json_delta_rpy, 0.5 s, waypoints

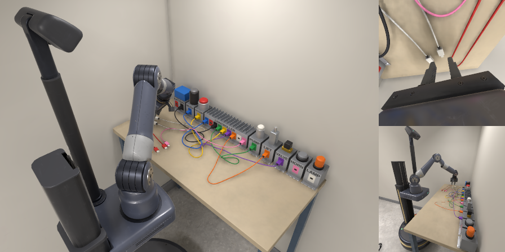R 454 445 71, -14 39 -91, -95 -31 1, 32. Base. Camera -222 -645 939, 52 61 -60, 75 -66 -3

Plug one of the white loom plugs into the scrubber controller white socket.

{"arm": {"position": {"x": -2.8, "y": 10.9, "z": -53.0}, "rotation": {"roll": -0.5, "pitch": -0.1, "yaw": 0.0}}}
